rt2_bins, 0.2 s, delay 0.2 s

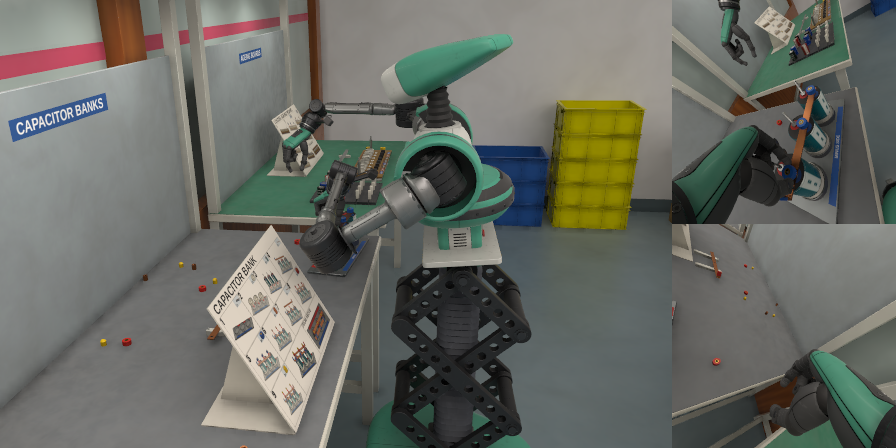R 524 -497 223, 1 0 -100, 76 65 1, 16, tips 15 25 124, 15 69 125, 6 44 74, -10 40 66, -21 39 59. L 335 -156 143, -1 -1 -100, -56 83 0, 7, tips 10 -32 124, 20 -61 126, 6 -45 69, -10 -42 62, -22 -41 56. Base. Camera 58 1493 784, 15 -92 -36, -99 -15 -3

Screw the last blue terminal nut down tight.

0 128 128 128 128 128 128 212 128 128 128 128 128 128 128 128 128 128 128 128 128 128 128 128 128 128 128 128 128 255 125 133 129 130 124 130 128 128 128 128 128 128 128 128 128 128 128 128
